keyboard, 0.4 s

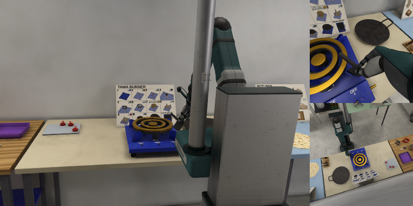R 158 488 1443, -56 83 2, 58 38 72, 0, tips 16 39 124, 17 58 126, 7 45 63. Base. Camera 1464, 1 26 97, 100 -3 0

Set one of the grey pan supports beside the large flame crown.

> d4 f6 s4
